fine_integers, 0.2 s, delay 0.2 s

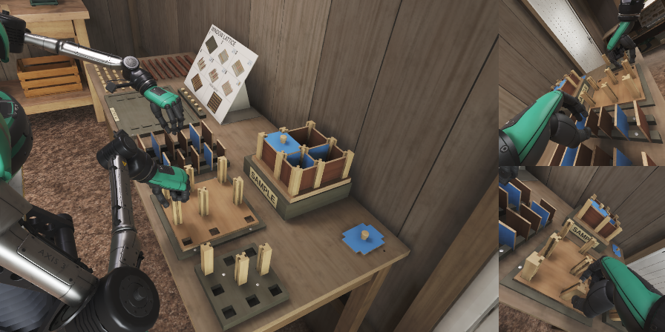R 362 -17 96, 3 0 -100, 100 -5 3, 16, tips 15 25 124, 16 69 125, 6 44 69, -10 41 63, -21 39 58. L 447 244 139, 16 -31 -94, -46 82 -35, 18, tips 15 -30 124, 24 -63 125, 6 -64 125, -10 -40 66, -21 -39 60. Base. Camera 190 -638 703, 42 67 -61, 87 -48 6
36170,-1734,9550,22664,21462,420,1625,1544,2522,12390,1559,6906,12513,623,4390,6912,-984,4062,6297,-2127,3866,5751,44663,24422,13878,-7584,29179,-5273,1818,1530,-3022,12439,2380,-6326,12525,582,-6354,12547,-1022,-3992,6597,-2126,-3898,5974,0,0,0

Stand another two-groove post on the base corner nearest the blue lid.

36182,-1731,9769,22665,21457,425,1976,1490,2237,12436,1505,6997,12539,624,4381,7204,-982,4058,6584,-2107,3867,5916,44660,24417,13880,-7584,29180,-5271,1863,1524,-3041,12437,2381,-6407,12551,581,-6357,12551,-1032,-3997,6581,-2177,-3864,6046,-6,0,-1
